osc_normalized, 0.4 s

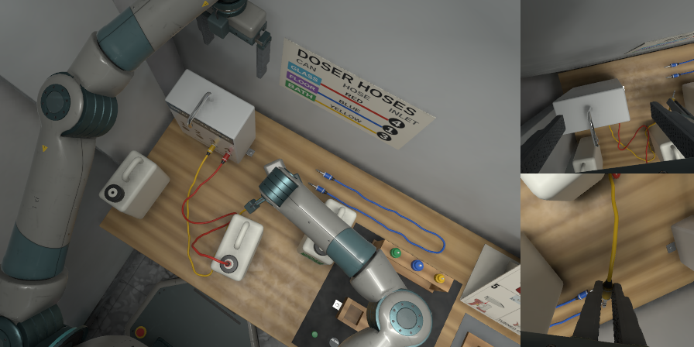R 647 7 951, 25 1 -97, 50 85 14, 15. L 753 241 1263, 0 0 -100, 0 -100 0, 128. Camera 422 -56 2000, 20 13 -97, 57 -82 0

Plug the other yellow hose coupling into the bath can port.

[-0.265, -0.300, 0.268, 0.318, 0.195, -0.249, 0.99, 0.000, -0.005, 0.001, 0.000, 0.000, 0.000, -1.00]
